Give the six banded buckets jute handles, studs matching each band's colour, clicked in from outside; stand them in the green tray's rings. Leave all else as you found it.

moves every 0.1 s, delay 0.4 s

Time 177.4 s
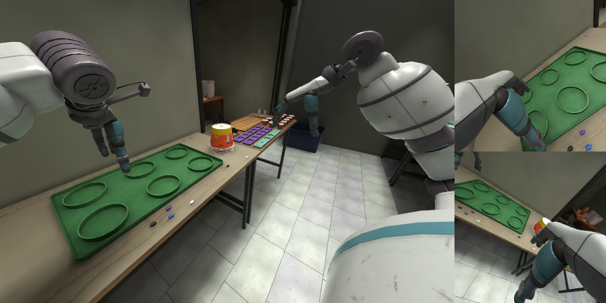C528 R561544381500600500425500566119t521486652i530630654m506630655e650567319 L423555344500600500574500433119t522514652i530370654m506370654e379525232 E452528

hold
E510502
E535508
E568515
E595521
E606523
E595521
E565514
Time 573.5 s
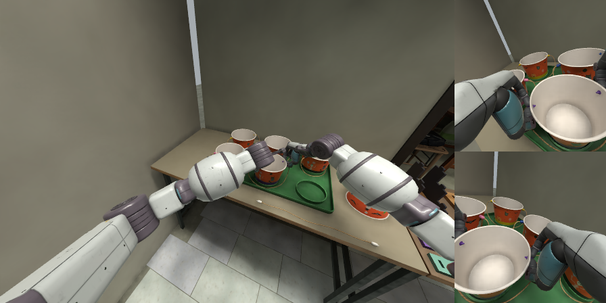C535 R580628407474596512501488599000t523546633i527569636m509556579e644599273 L535628398520596522539513409000t523454633i527432636m509444579e433606312 E500535

hold
hold
hold
R494501499t503514492i503484491 L505501499t504486493i503516491
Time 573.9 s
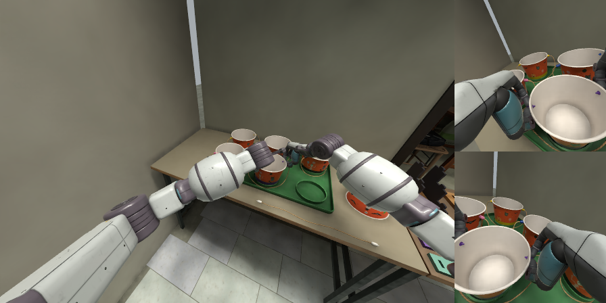C535 R579628407474596512501488599000t523546633i527569636m509556579e644599273 L536628398520595522539512409000t522454632i527431636m509444578e433606312 E500535

R496501500t501505498i501494498 L503500499t501495498i501506497
R498500500t500499500i499500500 L501499499t500501500i499500500
R500500500i499501500 L499499499i499499500
R502500501t501499500 L498500499t501501500i500499500
R503500501i500501500 L497500499t501501500
R505499501t500497500i500503500 L495499499t500503499i500497499
R508497501t500493500i499509499m500499504 L493497499t501507500i499491499m500501504
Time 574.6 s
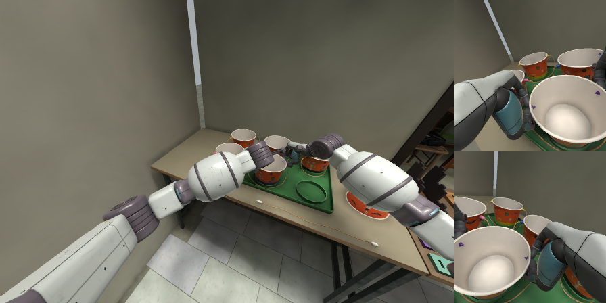C535 R579627406474596512501488599000t522544633i527569636m509556579e644599273 L536627398520595522539512409000t521456633i527431636m509444578e433606312 E500535

R509489502t501490500i499511499m500500507 L492489498t502509500i499489499m500501507
R509479501t501494500i499507499m500501508e506488501 L492480497t502505501i499493500m499499509
R507465497t501499500m500500508e509483501 L494465494t501501501m499500508e494485507
R506456493i500499500m500499506e510481501 L497455492m500500507e497481510
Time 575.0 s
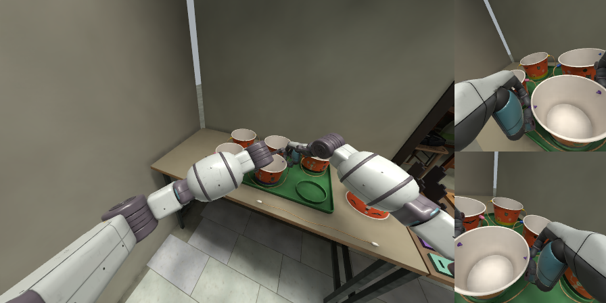C535 R581627407474596512501488599001t523542633i527572636m509556579e644598272 L534627397520596522539513409001t522458632i527429636m509444578e431606312 E500535

R505455492m500499505 L499455492m500501505e501481511
R503464493m500499503 L500465493t501500500
R502481496m500500502 L500480496m500500502
R501494499500500500500 L500493499
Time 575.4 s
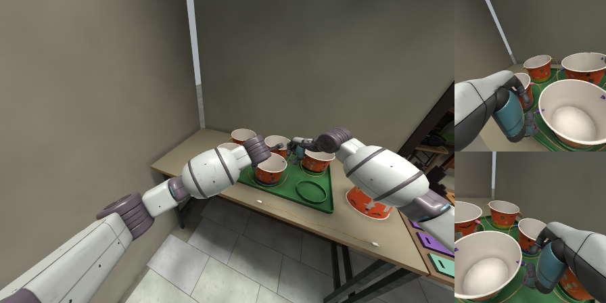C535 R584616406474596512501488599012t524536633i526581635m509555588e647592273 L531616395520595522539513409011t523464633i526420635m508445588e429601314 E500535

L500500501
hold
B500500499
B502497492
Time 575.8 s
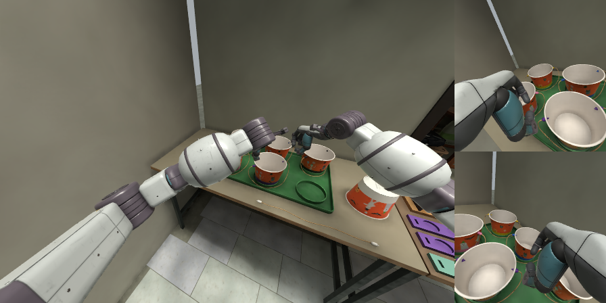C535 R585604404475596512501488599010t524537633i526580635m509554592e649588273 L531604393520596522539513409010t524463633i526420635m509446592e430597317 E500535

B505492478
R502501501 B508485462
B510480448
B512476438
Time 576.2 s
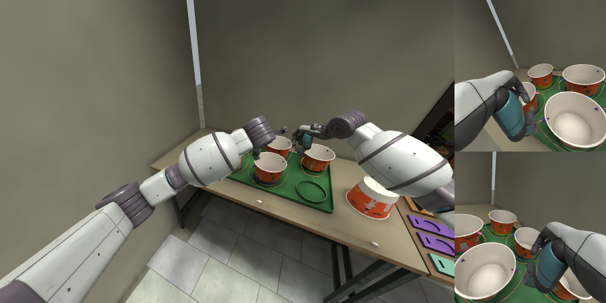C535 R585604404475596512501488599010t524537633i526580635m509554592e650588273 L531603393520596522539512409010t524463633i526420635m509446593e431597317 E500535

B514473431
L500499499500500500500 B514472429
B514473430
B513475434
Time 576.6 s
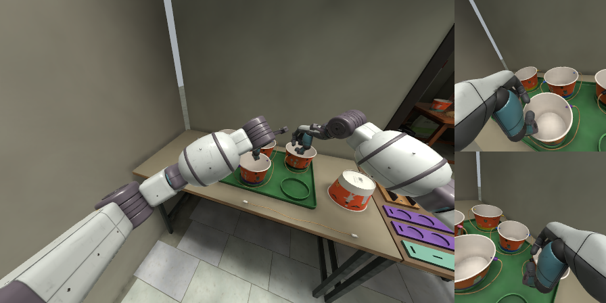C535 R585604404475596512501488599010t524537633i526580635m509554592e653588270 L531604393520596521539512409010t524463633i526420635m509446593e434597319 E500535

B511478442
B509483455
B506488469
B503494485
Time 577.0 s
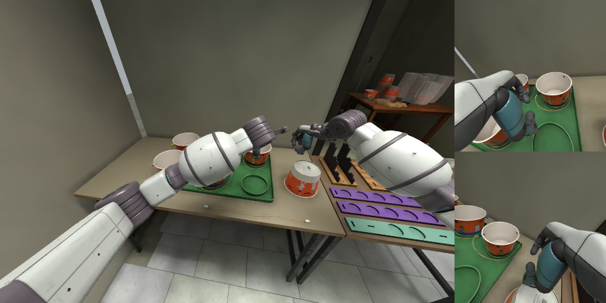C535 R585604404474596512501488599010t524537633i526580635m509554592e652588270 L531604393520596521539512409010t524463633i526420635m509446593e434597319 E500535

hold
hold
hold
hold
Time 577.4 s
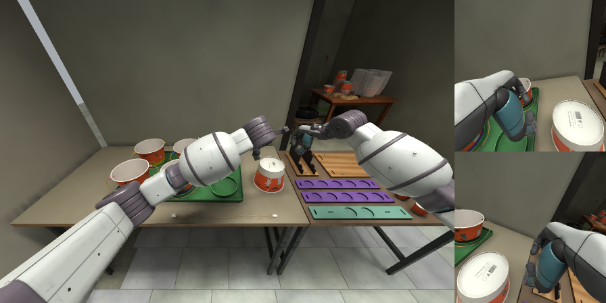C535 R585604404474596512501488599010t524537633i526580635m509554592e648588273 L531604393520596521539512409010t524463633i526420635m509446593e429597317 E500535

hold
Rt500500501i500501501
Rt500490509i499514505m499503508
Rt499464518i498537508m498522534
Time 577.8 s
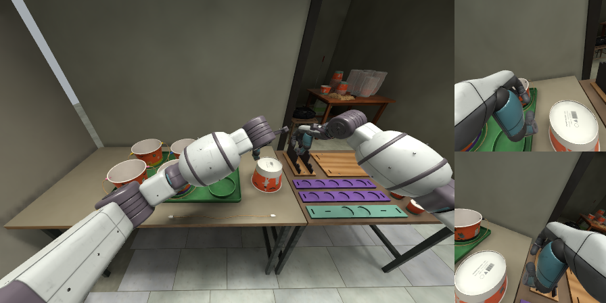C535 R585604404475596512501488599010t524537633i526580635m509554592e649588273 L531603393520596521539512409010t524463633i526420635m509446593e430597317 E500535

Rt498436509i502562501m497566547
R500500500t495434492i505558494m498590531
Rt497452481i505540489m499585506
Rt496477484i503522490
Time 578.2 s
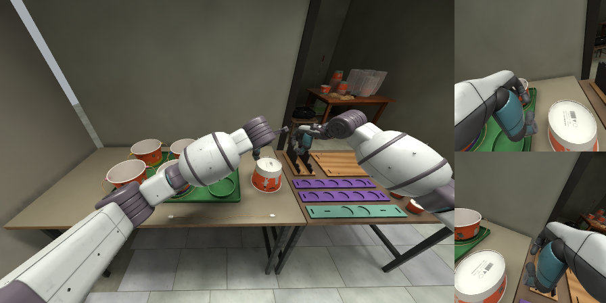C535 R585604404474596512501488599019t524532638i525587639m508556597e649588273 L531603393520596521539512409010t524463633i526420635m509446593e430597316 E500535

Rt501491492m500521493
Rt501498496
Rt502499498
Li500500501
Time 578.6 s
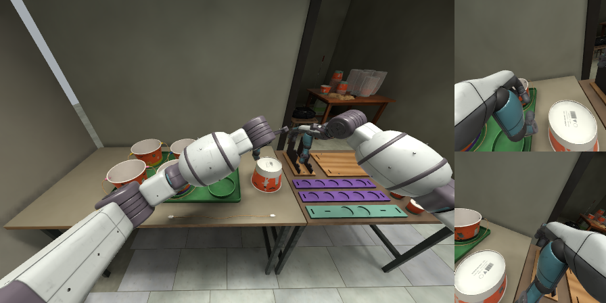C535 R585604404474596512501488599119t520460636i529652635m505649636e649588273 L531603393520596521539512409010t524463633i526420635m509446593e430597316 E500535

Lt500505507i499493509m499500508
Lt500520517i500476518m498494530
Lt499537520i502460518m499464554
Lt500539513i505461509m502437552
Lt499530503i503479500m505434534
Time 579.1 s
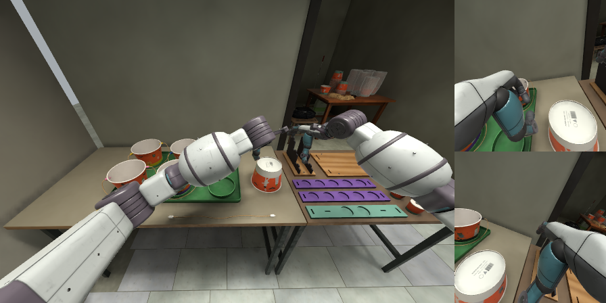C535 R585604404475596512501488599119t521456630i530659631m505660632e649588273 L531603393520596521539512409010t524463634i526419636m509446593e430597316 E500535

Lt498515498i503492498m501454509
Lt498508498i504497499m500478500
hold
hold
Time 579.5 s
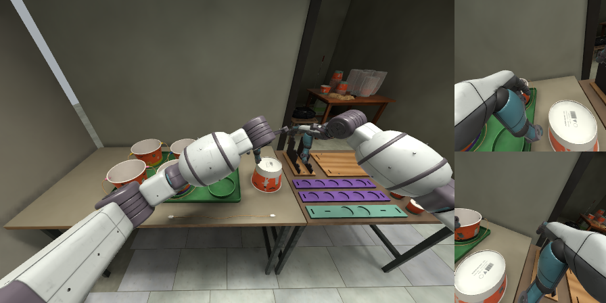C535 R585604404475596512501488599119t521456630i530659631m505660632e649588273 L531603393520596521539512409092t524502655i529375655m509404652e430597317 E500535

R498496500500495499500t500503502i500498503m500497503 L495493498499500496500t499496501i500505501m499503500
R495491499499489498500t500506505i500494506m500494506 L489485494499500491500t499492501i500509501m500507500
R489487497499480496500t500509510i500491509m500490509 L478476488498500483500t499489501i500511501m500510500
R483487496499473494500t500511510i500489510m500489510 L468471481497501476500t500489500i500511500m500511500e461519479
